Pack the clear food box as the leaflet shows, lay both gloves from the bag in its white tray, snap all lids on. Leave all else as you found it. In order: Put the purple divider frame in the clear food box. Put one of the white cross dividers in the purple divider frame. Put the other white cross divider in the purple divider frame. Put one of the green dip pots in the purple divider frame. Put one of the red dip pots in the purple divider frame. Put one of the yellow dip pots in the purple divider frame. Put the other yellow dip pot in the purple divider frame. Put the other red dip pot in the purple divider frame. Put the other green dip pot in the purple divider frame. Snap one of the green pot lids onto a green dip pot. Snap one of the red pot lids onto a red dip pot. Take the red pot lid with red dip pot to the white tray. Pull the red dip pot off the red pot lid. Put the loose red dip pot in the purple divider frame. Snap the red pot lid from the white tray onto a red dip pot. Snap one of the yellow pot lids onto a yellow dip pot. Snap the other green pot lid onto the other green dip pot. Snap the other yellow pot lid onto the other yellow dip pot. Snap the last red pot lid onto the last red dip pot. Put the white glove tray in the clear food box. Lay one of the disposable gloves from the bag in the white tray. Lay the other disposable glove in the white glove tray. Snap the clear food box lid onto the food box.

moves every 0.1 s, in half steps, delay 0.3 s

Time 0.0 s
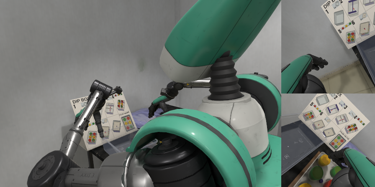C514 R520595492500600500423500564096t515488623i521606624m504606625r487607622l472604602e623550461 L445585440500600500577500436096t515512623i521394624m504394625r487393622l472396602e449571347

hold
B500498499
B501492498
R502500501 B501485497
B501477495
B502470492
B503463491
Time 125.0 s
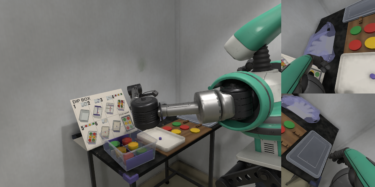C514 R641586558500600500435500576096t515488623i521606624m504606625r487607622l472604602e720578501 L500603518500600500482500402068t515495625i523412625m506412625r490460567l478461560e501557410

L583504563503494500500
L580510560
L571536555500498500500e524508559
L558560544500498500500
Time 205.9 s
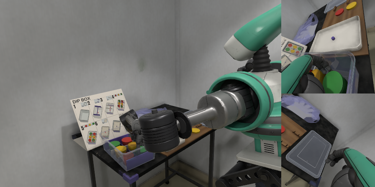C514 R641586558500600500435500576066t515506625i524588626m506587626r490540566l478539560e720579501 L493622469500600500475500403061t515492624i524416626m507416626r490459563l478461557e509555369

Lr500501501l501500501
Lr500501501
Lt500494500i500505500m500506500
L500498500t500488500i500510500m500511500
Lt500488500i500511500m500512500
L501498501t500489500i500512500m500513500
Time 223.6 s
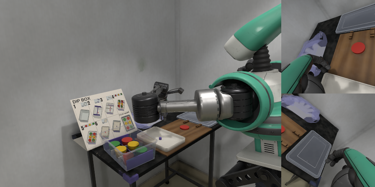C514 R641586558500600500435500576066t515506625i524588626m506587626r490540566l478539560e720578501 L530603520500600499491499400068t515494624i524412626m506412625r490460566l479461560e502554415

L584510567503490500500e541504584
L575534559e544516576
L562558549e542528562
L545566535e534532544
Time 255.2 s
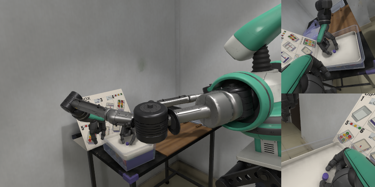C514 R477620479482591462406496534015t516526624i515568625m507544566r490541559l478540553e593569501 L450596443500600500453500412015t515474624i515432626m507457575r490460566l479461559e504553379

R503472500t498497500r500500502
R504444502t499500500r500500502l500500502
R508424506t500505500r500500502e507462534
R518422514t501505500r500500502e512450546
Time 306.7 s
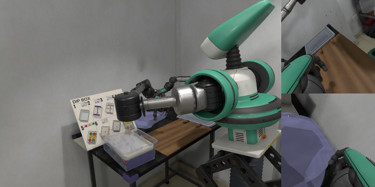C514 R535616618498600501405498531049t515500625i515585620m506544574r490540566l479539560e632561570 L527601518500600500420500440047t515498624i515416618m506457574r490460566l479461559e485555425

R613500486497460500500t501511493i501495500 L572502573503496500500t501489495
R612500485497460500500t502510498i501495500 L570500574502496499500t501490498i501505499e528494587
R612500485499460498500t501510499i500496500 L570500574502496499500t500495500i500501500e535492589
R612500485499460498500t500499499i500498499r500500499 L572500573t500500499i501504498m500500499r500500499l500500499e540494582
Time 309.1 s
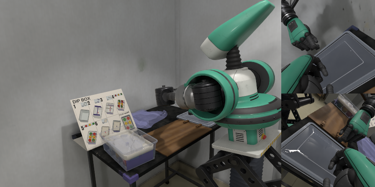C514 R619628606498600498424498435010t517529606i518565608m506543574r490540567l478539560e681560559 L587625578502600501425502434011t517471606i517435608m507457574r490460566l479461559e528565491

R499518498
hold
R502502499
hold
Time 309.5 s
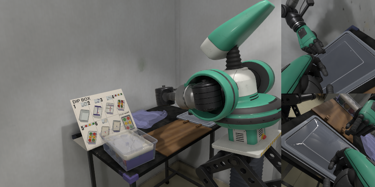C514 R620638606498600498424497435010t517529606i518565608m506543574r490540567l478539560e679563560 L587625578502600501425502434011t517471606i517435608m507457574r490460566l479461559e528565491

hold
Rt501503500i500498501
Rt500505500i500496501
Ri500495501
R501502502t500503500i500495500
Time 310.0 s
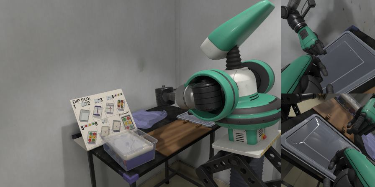C514 R620639606498600498424497435010t517529606i518565607m506543574r490540567l478539560e679563560 L587625578502600501425502434011t517471606i517435608m507457574r490460566l479461559e528565491

Ri501495500
Ri501495500
Rt500498499i500499499
Rt500502498i500497498m500500498r500500498l501500498
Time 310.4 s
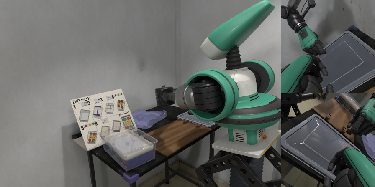C514 R620639605498600498424497435004t517533607i518562608m506543574r490540567l478539560e679563560 L587625578502600501425502434011t517471606i517435608m507457574r490460566l479461559e528565491

Rt501505497i501495497m500500497r500500497l501500497
Rt501506497i501494497m500500497r500500497
R500500500t501507497i501493497m500500497r500500497l501500497 L500502500
R500494500m500500497r500500497 L500514500
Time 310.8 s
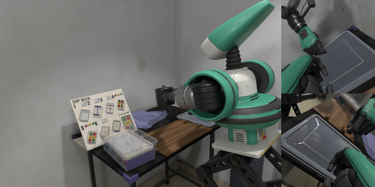C514 R620639606498600498424497435003t517533606i518559607m506543573r490540565l479539559e679563560 L587625578502600501425502434011t517471606i517435608m507457574r490460566l479461559e528565491

R503488503m500500497r500500497l501500498 L500528500
R508486509m500500497r500500497l500500498 L500528500
R515492514 L500522500
R515500514m500500497r500501497l500500498 L500524500e508528493
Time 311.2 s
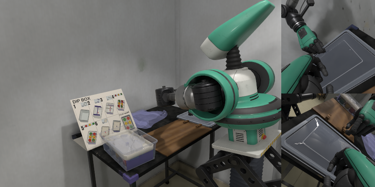C514 R620638606498600498424497435002t517534606i518559608m506543569r490540562l479539556e679563560 L587627578502600501425502434011t517471606i517435608m507457574r490460566l479461559e528566491

R513506512 L499532498e510532494
Rm500500497l500501498 L500530497
L500520500
R502500499m500501498r500501499l500501499 L499518498
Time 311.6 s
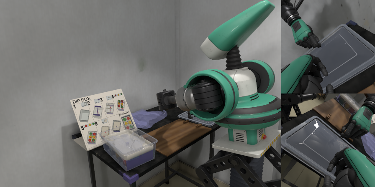C514 R623638608498600498424497435002t518534606i518559608m506544566r490540558l479539553e679563560 L587633578502600501425502434011t517471606i517435608m507457574r490460566l479461559e530570490

L499514498
L496508498502500499500
Rm500501500r499501499l500501499
Lt500503501
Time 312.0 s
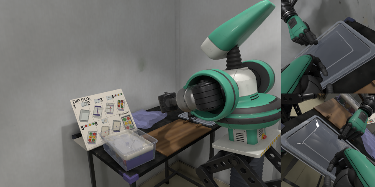C514 R624638609498600498424497435003t518534606i518559608m506544563r490541557l478540552e679563561 L588637578502600501425502434009t518470606i517435608m507457574r490460566l479461559e532574490

hold
Lt499504501
Lt499504501
R497498500 Lt499504501
Lt499504501
Lt499504501
Lt499504501
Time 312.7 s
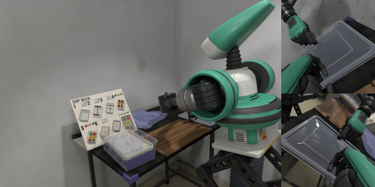C514 R624638609498600498424497435003t518534606i518559608m506545563r490542556l478542551e679563561 L588638578502600501424502434009t518470606i517435608m507457574r490460566l479461559e532574490

hold
Lt500504501
Lt500498500i500505500
Lt500497500
Lt500497500i500505500
R500498500 Lt500497500i500505500
hold
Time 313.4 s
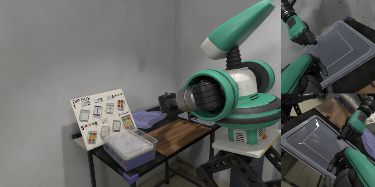C514 R624638609498600498424497435003t518534606i518559608m506545563r490542556l478542551e678564561 L588638578502600501425502434010t517471607i518436608m507457574r490460566l479461559e532574490

Lt500497500i500499500
Lt500497500i500499500
hold
Lt500501499i500503499r500500499
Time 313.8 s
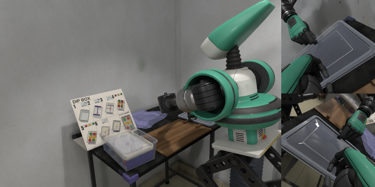C514 R623638609498600498424497435003t518534606i518559608m506545563r490542556l478542551e678564561 L587638578502600502425503434003t517467607i518441608m507457574r490460566l479461559e531574489

Lt501499498i501505498m500500498r500500498l500500499
R500494500 L503496500m500500497r500500497l501500498
R500484500 L503486500t501497498i501505498m500500497r500500497l501500497
R500470500 L503468500t500496498i501506498m500500497r500500497
R502456499 L503454500t500495498m500500497r500500497l500500498
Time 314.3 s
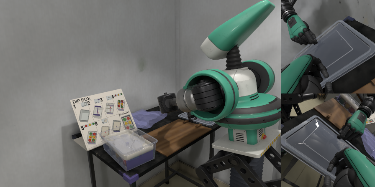C514 R623638609498600498424497435003t518534606i518559608m506545563r490542556l478542551e678564561 L587638578502600502425503434002t517466606i518440608m507457574r490460565l478461559e531574489

R492448491 L493446492t500494497i501507497m500500497r500500497l500500498
R477446477 L479446479t500493497m500500497r500500497l500499498
R459450459 L459450462t500492496i501508496m500500497l501499498e435472472
R440460444e513480494 L440460444m500500497r500499498l501499498e421474455
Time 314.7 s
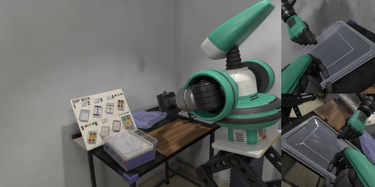C514 R624632609498600498424497435003t518534606i518559608m506545563r490542556l478542551e680562560 L588632578502600502425503434002t518466606i519441608m507456570r490460562l479461556e530572490

R428466433 L431468433
R428468430498500501500 L428470430t501491496m500499498r500499498l500499498
R430472429 L430470431
R429470431i502492496r500501500 L429470431e438484429
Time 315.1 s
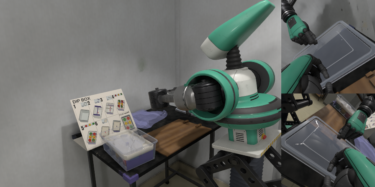C514 R615622602498600498424498435003t518534606i518559608m506545563r490542556l478542551e683558559 L580622571502600502425503434002t518466606i518442608m507456566r490460559l479460553e517566484

R428468433 L428470433t501492496m500499499r499499499l500499499e444482427
R427468431 L428470433e450484424
R428470430 L427470431e457488421
R429470431 L429468431t501491496r500498499e464488420
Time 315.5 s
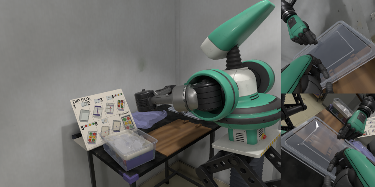C514 R601616589498600498424497435003t518534606i518559608m506545563r490542556l478542551e683557559 L566616558502600503425503434003t518466606i518442608m507456564r490459557l479459551e501564469

R429470431 L429470431e470488417
R428474430 L428474430e476490418
R428480430 L427480431e481490418
R427488428498502501500 L424488431497502497500e487494418
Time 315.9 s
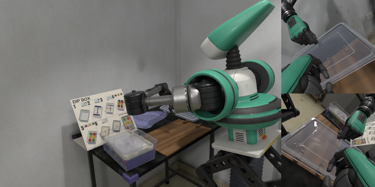C514 R583609573498600498424497435003t518533606i519558608m506545563r490543556l478541551e678558562 L548609542502600503425503434003t518467607i518442608m507455563r490458556l478458551e491561452

R427494428 L424494431499504498500e494496420
R428498427500502503500 L424500431497504500500e498496422
R427498426500504503500 L424500431e504494425
R427502426 L423502430499504498500e506494428
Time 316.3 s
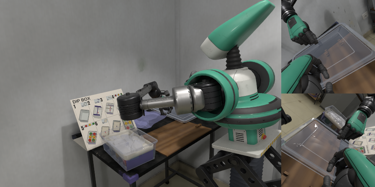C514 R569605560498600498424497435003t518533606i519558608m506545563r490543556l478542551e667560566 L534605530501600503424503435003t518466607i518442608m507455563r490457556l478458550e486559433

R428500427e419504507 L424500431
R428502427500502500500 L424502431499504498500
R427498428501504502500 L422500432
R426500427500504503500 L423502430
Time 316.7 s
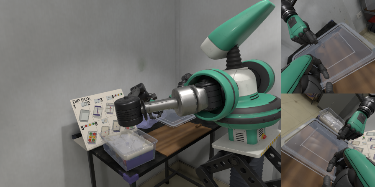C514 R553605545498600497422497437003t518533606i519558608m506545563r490543556l478541551e652563570 L517605515502600502423502436003t518467607i518442608m507455563r490457556l478458550e486557416

R427500426 L423502430500504500500
R428500427500504500500e411496480 L424502431
R427500428e411492474 L422502432500504500500
R427500428500504503500 L423500430
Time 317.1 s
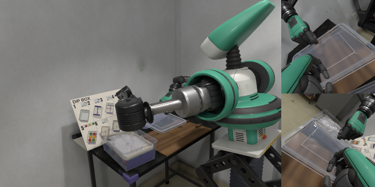C514 R537605530498600498421497439003t518533606i519558608m506545563r490543556l478541551e633564570 L500605501502600502422503438003t518467607i518442608m507455563r490457556l478458550e489556404

R428500427 L423502430497504500500
R428500427501502502500 L424502431
R428500430501504502500 L424502431500502500500
R428500430e423490445 L425500433500504500500
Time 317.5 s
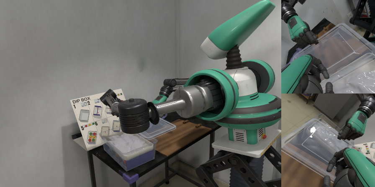C514 R518606512498600497420497441003t518533606i519558608m506545563r490543556l478541551e614564564 L481605484502600503420503440003t518466607i518442608m507455563r490457556l478458550e492554396

R439500439500502503500 L436500442
R456500456 L453502459
R475498477 L473500476
R492498491 L489500491
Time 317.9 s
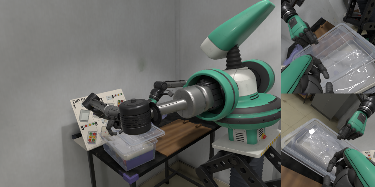C514 R502606497498600498418497442003t518533606i519558608m506545563r490543556l478541551e596563554 L464606470502600502419503442003t518466607i518442608m507455563r490457556l478458550e493554394

hold
R501498502500502500500 L500500500
hold
R500500500500500500500
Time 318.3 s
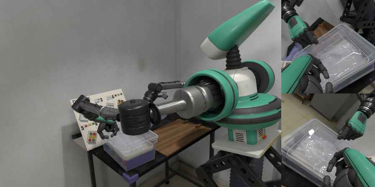C514 R496606491497600498418497443003t518533606i519558608m506545563r490543556l478541551e590563548 L458606464502600502418503442003t518466607i518442609m507455563r490457556l478458550e492554394

hold
L500500500
R500506503496500498500 L500506500496500498500
R498514504490500498500 L498512501490500498500
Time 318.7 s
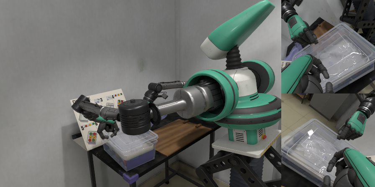C514 R496606491497600498418497443003t518534606i519558608m506545563r490543556l478541551e590563548 L457606464502600502418503442003t518466607i518442609m507455563r490457556l478458550e492554394

R495518504490500498500 L498514504489500496500
R498518504492500497500 L500512503492500497500
R500510500
R500502500 L502502499
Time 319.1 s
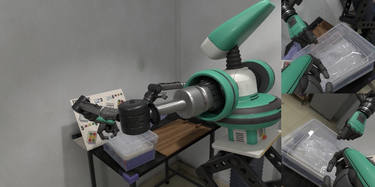C514 R496607491498600495418496443003t518534606i519558608m506545563r490543556l478541551e590564548 L457607464503600498418501442003t518466607i518442608m507455563r490457556l478458550e492555396

hold
hold
hold
hold
